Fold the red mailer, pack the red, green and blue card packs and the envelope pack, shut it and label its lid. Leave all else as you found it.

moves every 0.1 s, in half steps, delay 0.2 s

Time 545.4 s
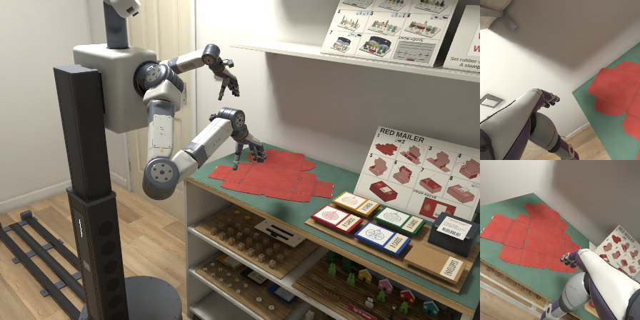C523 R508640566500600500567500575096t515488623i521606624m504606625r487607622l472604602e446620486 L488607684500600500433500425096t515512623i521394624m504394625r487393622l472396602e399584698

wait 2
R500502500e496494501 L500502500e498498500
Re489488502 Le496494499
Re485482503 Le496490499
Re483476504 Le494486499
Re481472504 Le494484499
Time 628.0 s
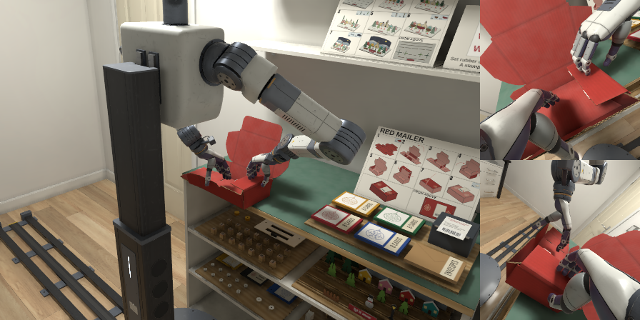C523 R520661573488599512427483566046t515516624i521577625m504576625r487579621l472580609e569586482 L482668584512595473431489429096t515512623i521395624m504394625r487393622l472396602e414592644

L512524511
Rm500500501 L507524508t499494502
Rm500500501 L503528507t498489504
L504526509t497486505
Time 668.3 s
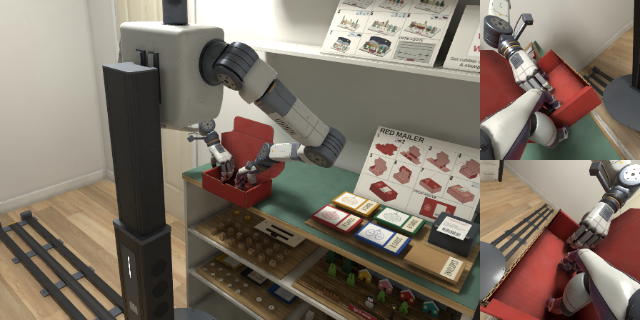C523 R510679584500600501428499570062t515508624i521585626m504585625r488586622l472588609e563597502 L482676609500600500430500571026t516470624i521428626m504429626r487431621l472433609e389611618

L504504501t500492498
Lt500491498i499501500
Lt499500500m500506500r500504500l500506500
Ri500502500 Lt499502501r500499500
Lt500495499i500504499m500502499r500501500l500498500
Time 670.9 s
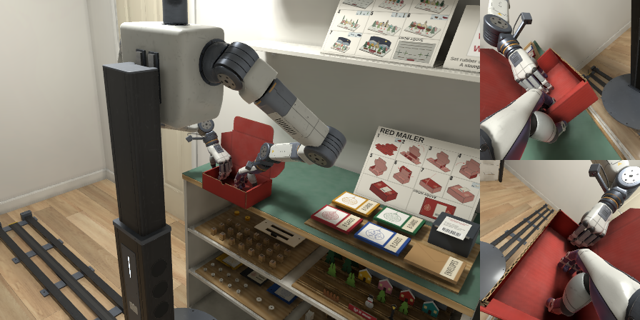C523 R510679584500600501428499569064t515508624i522587625m504585625r488586622l472588609e563597502 L480677610500600500430500571003t516459623i520440625m504441624r488441621l473441610e388611618

hold
Re500500508
Rt501508500e508488518
Re513480525
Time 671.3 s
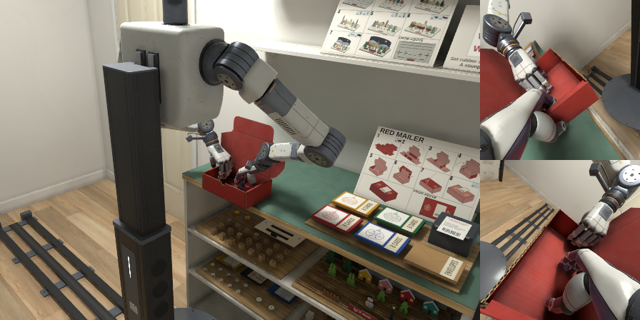C523 R510679584501600501428500570063t515508625i521586625m504585625r488586622l472588609e563597502 L480677610500600500430500571003t516459623i522440625m504441625r488442621l473441610e388611618

Ri500498501e514478530
Rt501506500i500496501m499500502r500498500l500499500e513478532
R504498493t500505500i500494500m500496501r500495500l500496500 L504498501m500507497r500505498l500501500
R504454493t500504500i500496500m500495500l500496500 L503504503
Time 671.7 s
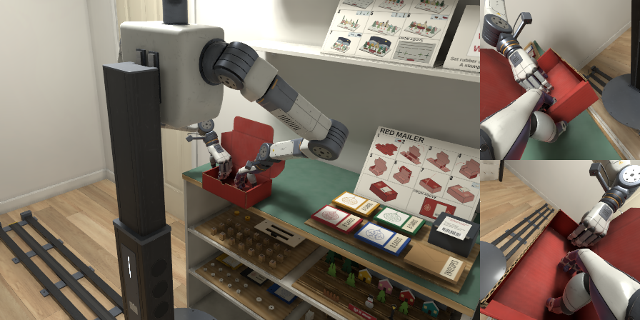C523 R510679584501600501428500569063t515508625i521586625m504585625r488586622l472588609e566592507 L480677610500600500430500571003t516459623i522440625m504441625r488442621l473441610e388611618

R501416496501502506500t500504499i500496499r500495500l500496500 L501506504
R499400496505506513500t500508499i500496500l500497500e528458465
R498420489507508522500t500500499i500499500m500499500r500499500l500500499
R497444487510510529500t500507500i500495500m500497500r500499500l500499500
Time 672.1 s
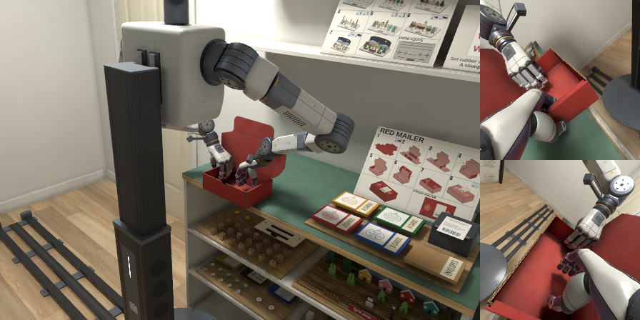C523 R510670583499600501428499570053t515513625i521581625m504581625r488581622l472584609e570587505 L481677611500600499430500571003t516459623i522440625m504441624r488442621l473442610e388611618

R497462485513512534500t500498500i500499500m500499500l500499500
R497474485514514536500i500501500
R497480485513518536500i500502500
R494482488507522532500
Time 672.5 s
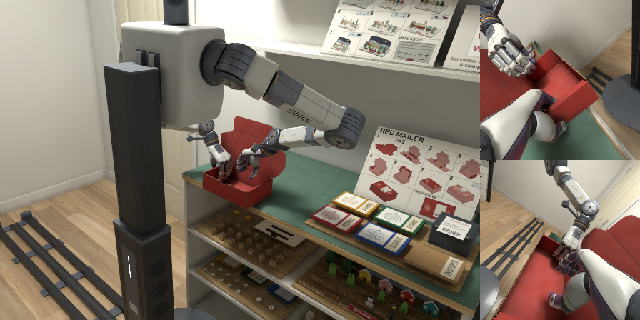C523 R509657581481598508435481574044t515518624i521577625m504579625r488580622l473582609e574581496 L481677611500600500430501571003t516459623i522440625m504441624r488442621l473442610e388611618

R490486488502526529500
R490490492498528526500
R488494491495530521500
R485496493492532519500
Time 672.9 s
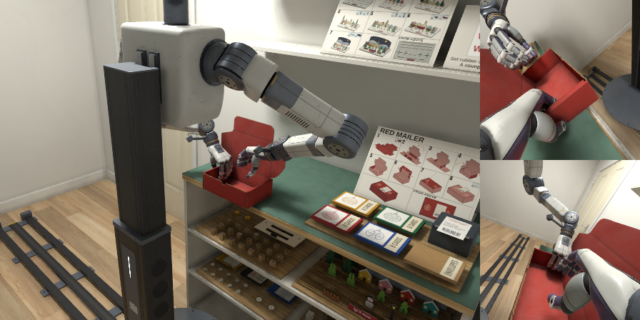C523 R507652578461590518453464581049t515515624i521579625m504579625r488579622l473581609e571583485 L481677611500600500430500571003t516459623i522440625m504441624r488442621l473442610e388611618

R482496496490532518500
R486496499488530516500e532456548
R488498497487530513500e528460549
R487502495485532513500e516476540 Lm501506498r501506497
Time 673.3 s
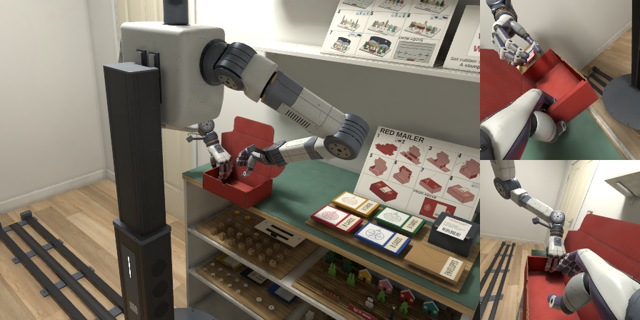C523 R504651577453585523478463590049t515515624i521579625m504579625r488579622l473581609e572581484 L481677611500600500430500571003t516459623i522440625m504441624r488442621l473442610e388611618

R484502497487534513500e508492530
R482502498487534511500e501504525
R482502500488534510500e496514520
R482502500488536508500e492522519
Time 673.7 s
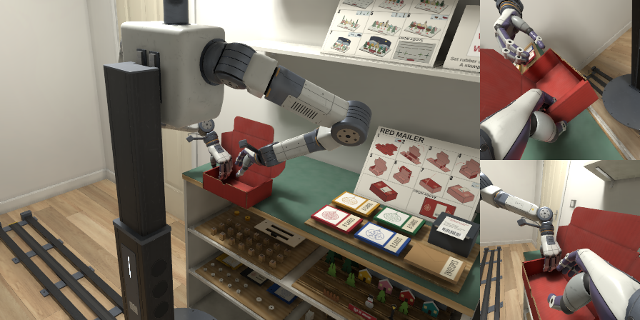C523 R501651576450583526503471596049t515515624i521579625m504579625r488579622l473581609e576576492 L481677611500600500430500571003t516459623i522440625m504441625r488442620l473442610e388611618

R480502500488538508500e488530518
R477500503488538506500e483536521
R476502507491538504500e476546523
R475502509491536502500e472552526
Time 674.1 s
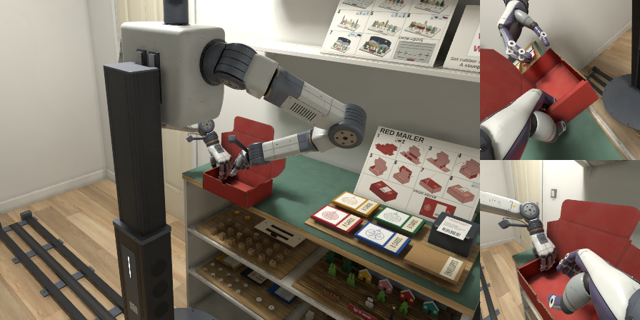C523 R498651576453582532529480594049t515515624i521579625m504579625r488579622l473581609e574580496 L481677611500600500430500571003t516459623i522440625m504441625r488442620l473442610e388611618

R471504510492536498500e462560533
R464506514493538494500e449570544
R454512521495532487500e432580557
R442518532499522475500e417582570
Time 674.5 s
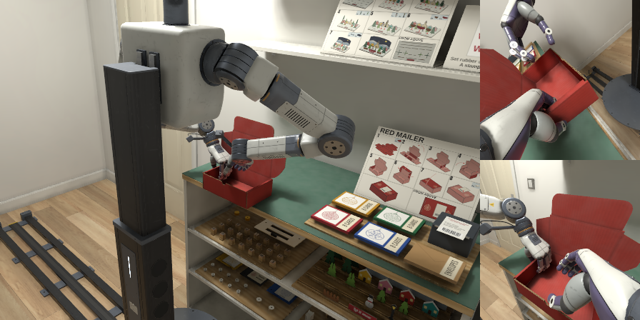C523 R493651578460584538553487584049t515515624i521579625m504579625r488579622l473581609e568590501 L481677611500600500430500571003t516459623i522440625m504441625r488442620l473442610e388611618

R434520539502512466500e405576577
R431522542504508462500e397566577
R431524542505506460500e392560562
R429524542505504460500e383560537
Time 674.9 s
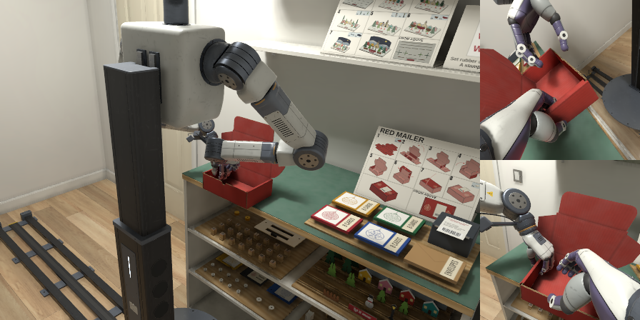C523 R482655584480588542564479574049t515515624i521579625m504579625r488579622l473581609e552606514 L481677611500600500430500571003t517459623i522440625m504441625r488442620l473442610e388611618

R442518532503504468500e398548514
R470510516502502484500e444524502
hold
R502502500500500500500
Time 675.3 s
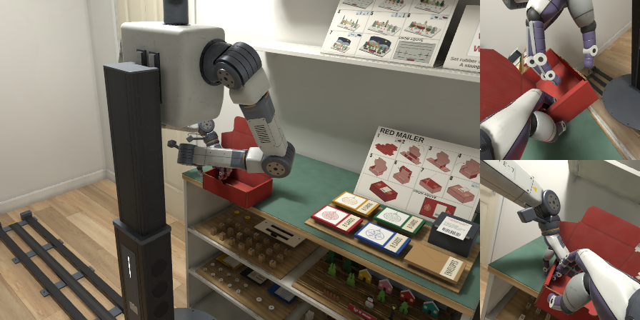C523 R470659591505589545558460571049t515515624i521579625m504579625r488579622l473581609e530617523 L481677611500600500430500571003t516459623i522440625m504441625r488442620l473442610e388611618

hold
Lt504470484i498518492m500505498r500505498
R505506503500498500500 Lt503477490i498514495m500503500r500504498
R510514508e505502487 Lt502484493i498510496m500501500r500503498
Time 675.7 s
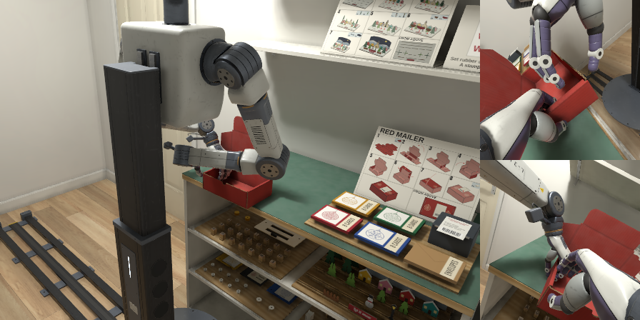C523 R469660592508589545558459571049t515515624i521579625m504579625r488579622l473581609e528618523 L481677611500600500430500571003t517459623i522440625m504441625r488442620l473442610e388611618

R514518511500498500500e502504480 Lt501488495i498508497m500500501
R513518513e500506482 Lt501490496i499506498r501502499
R510516510 Lt501492498i499505499m500499500r501500500
R505518505 Lt501493498i500504499
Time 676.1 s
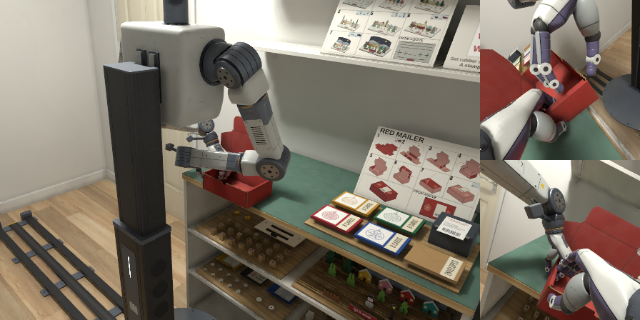C523 R470662593507589545557459571049t515515624i521579625m504579625r488579622l473581609e529619521 L481677611500600500430500571004t516459623i521440625m504440625r488442620l473442610e388611618

R502520500 L500506502t501494499r500499500
R500522500 Lt500495499m500502499
R500526500t499500501 L500508500t500496499
R503530503 Lt501495498i500504499r499498501
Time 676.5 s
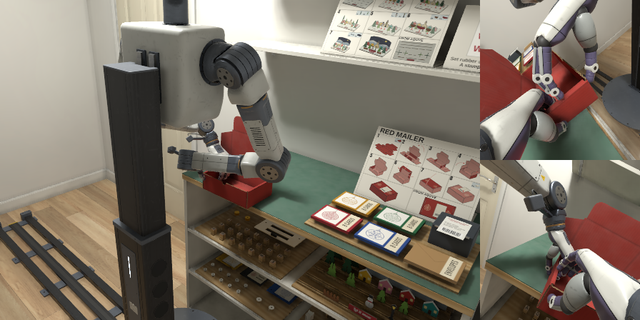C523 R471665595507589546557458571050t515515624i521580625m504579625r488579622l473581609e528619519 L481677611500600500430500571006t516460623i521439625m504439626r488441620l473442610e388611618

R505530503i500495500 Lt501495498i500503499
Ri499493501 L502506502
R507524506i499491501
Ri499490501
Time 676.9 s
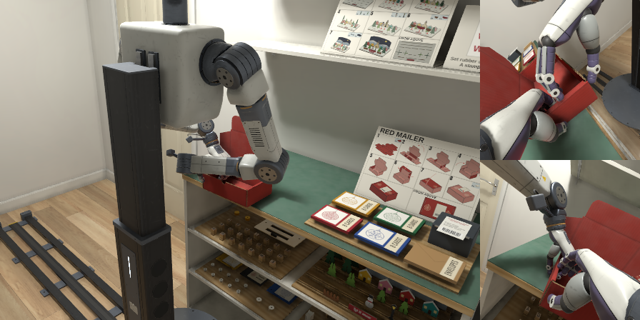C523 R471666594507587548556456570052t515514625i522584625m504579625r488579622l473581609e527620519 L481678611500600500430500571006t516461624i521440625m504440625r488440621l473442610e388611618

Ri499489501 Lt501495499
Rt500500499i498488500
Ri498487500
Ri498486500 Li500502500
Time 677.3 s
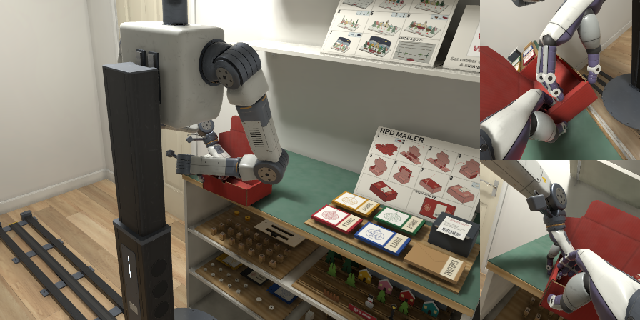C523 R470666594508587549556455570052t515514625i522584625m504579625r488579622l473581609e527620518 L481678611500600500430500571006t516461624i521440625m504440625r487439621l473442610e389611618

Ri499486499
R509506504i499485499 Lt501490496i500504499
R510464500i499484499e519492506 Lt501484493i500508497m500503498r500501500
R523434499485500505500e535484508 Lt501482492i499510496m500504498r500502500
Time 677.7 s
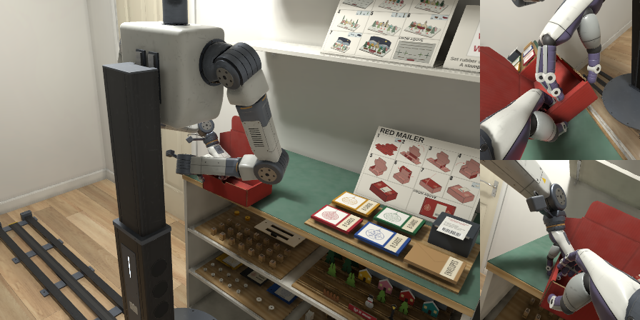C523 R471666594508586550556455569052t515514624i521583626m504579625r488579622l473581609e527620518 L481678611500600500430500571006t516461624i521440625m504440625r487439621l473442610e389611618

R554428498476504507500i500498500e555474500 Lt501483493
R587448497468506507500i500508500e568466491 L511502498i499511497l500501499
R605464497466508507500i501510500e574460488 L532502495r500502499
R611472500466508507500e572456487 L551502493
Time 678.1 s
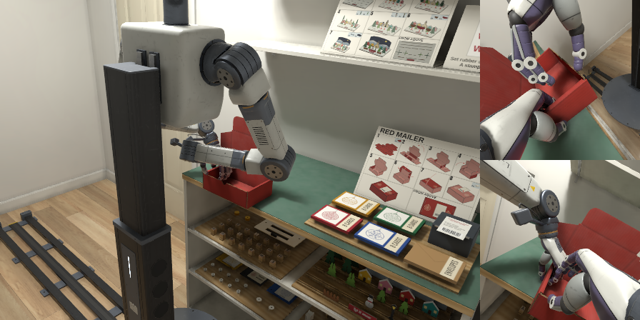C523 R476656594506591540558464573045t515514624i520568625m504579625r488579622l473581609e534617519 L481678611500600500430500571004t516459623i520439625m504440625r487440621l473442610e388611618

R611478500466508507500e569454487 L557502492
R610482496466506507500e566454482 L557502492
R608486485470506506500i500501500e564452471 L555502492500502500500
R603492472479504503500e559452454 L555502492
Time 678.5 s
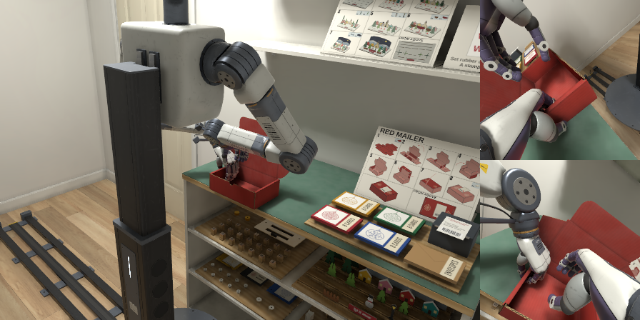C523 R498650593503598517563485576049t515514624i521578625m504579625r488579622l473581609e548608516 L489678610500600500430500571004t516459623i520440625m504440625r487441621l473443609e396613617

R601500459489504502500e558452431 L557502492
R600506448496502501500e552450415 L557502492
R597510442e546448406 L556502490
R593512441e537444406 L556502490
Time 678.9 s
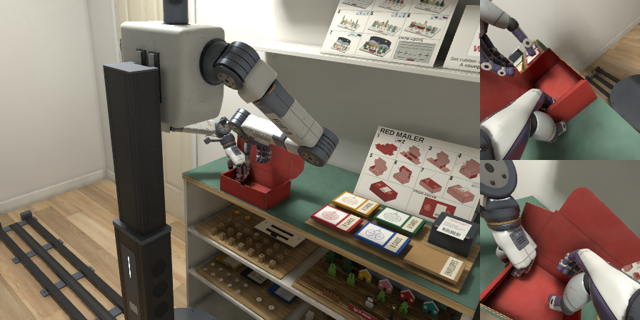C523 R519648587501600501566498575050t515514624i521579625m504579625r488579622l473581609e561599507 L500678608500600499431500572004t516459623i520440625m504440625r487441621l473443609e407616617

R593512441e529440406 L557502492t500484493
R576508451e519448426 L557502492
R543506475 L557502492
R514502493 L555500492
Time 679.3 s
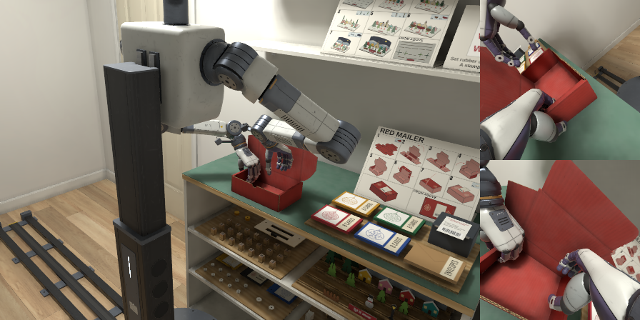C523 R539650575501600501566499575050t515514624i521579625m504579625r488579622l473581609e569587488 L512678606499600499431500572004t516459623i520440625m504440625r487441621l473443609e418616616

L555500494
R500500502 L546500496
L526500495
hold
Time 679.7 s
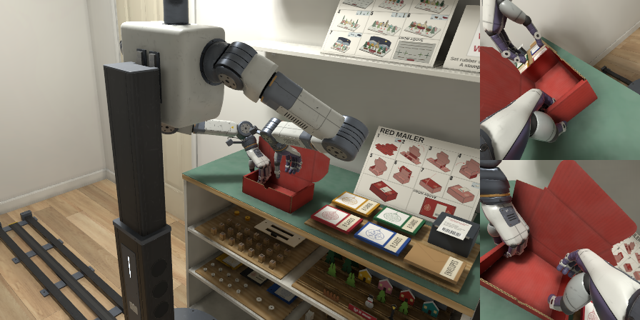C523 R544651572500600501566499575050t515514624i521579625m504579625r488579622l473581609e570583483 L523678605499600499431500572004t516459623i520440625m504440625r487441621l473443609e430616614

hold
hold
hold
hold
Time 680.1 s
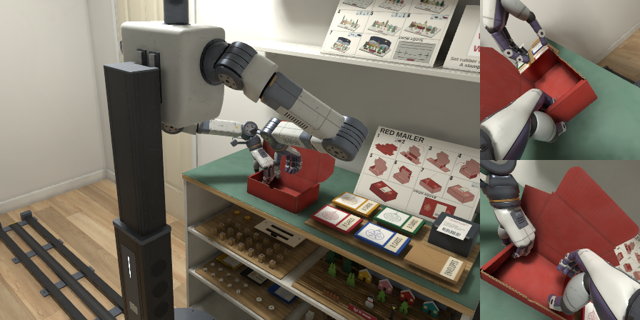C523 R544651572501600501566499575050t515514624i521579625m504579625r488579622l473581609e570583483 L526678604500600500431500572004t516459623i520440625m504440625r487441621l473443609e433615614

R500502498
R498502498 L498500500
hold
hold
hold
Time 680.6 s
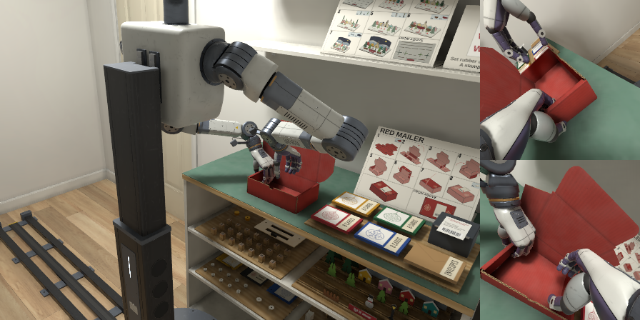C523 R544651572501600501566499575050t515514624i521579625m504579625r488579622l473581609e570584483 L526678604500600499431500572004t516459623i520440625m504440625r487441621l473443609e433615614

Lt500491497i500506498m500502500r501500500
Lt500499500i500501500m500501500r500500501
Lt500502500i500498500m500498500r500498500l500498500
Lt500504500i500496500m500496500r499496500l500496500
Lt500512500i500491500m500490500r500491500l500489500
Lt499526500i500479499m500485500r500481501l499480501
Lt499534501i500471500m500472501r500474501l499472500
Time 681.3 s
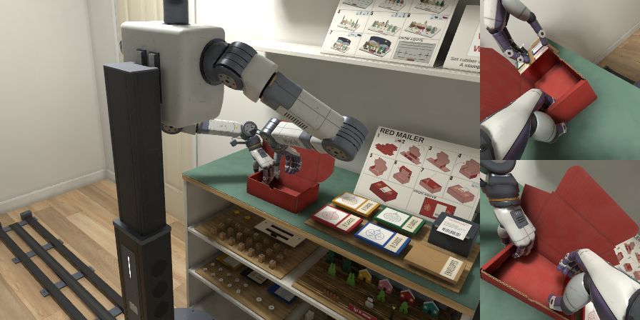C523 R544651572501600501566499575050t515514624i521579625m504579625r488579622l473581609e570584483 L526678604500600500431500572009t516462624i520437625m504438625r487439621l473441609e433615614

Lt499530501i501475500r500478501l498475498
Lt500518500m500482500r500483500l501485497
Lr500490499
hold
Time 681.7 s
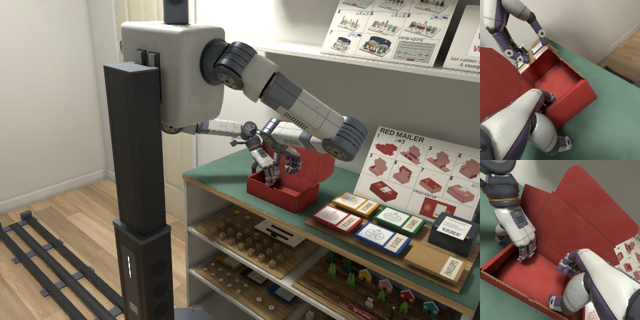C523 R544651572501600501566499575050t515514624i521579625m504579625r488579622l473581609e570584483 L526678604500600500431500572069t515495625i520409626m504412626r487413622l471412609e433615614

hold
hold
hold
L500484500
L500450500
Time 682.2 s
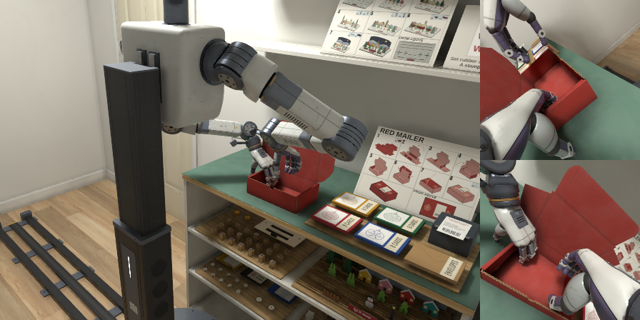C523 R544651572501600501566499575050t515514624i521579625m504579625r488579622l473581609e570584483 L526678604500600500431500572083t515502624i521404626m504405626r487403621l473406607e433615614

L498420502
L493410503
L480414506e481494522
L465420511
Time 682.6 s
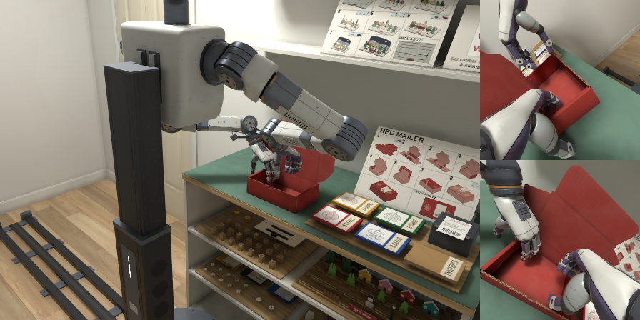C523 R544651572501600501566499575050t515514624i521579625m504579625r488579622l473581609e570584483 L526671604500600500431500572083t515502624i521404626m504405626r487403621l473406607e431614616

L463438510
R500498500 L478466507
hold
hold
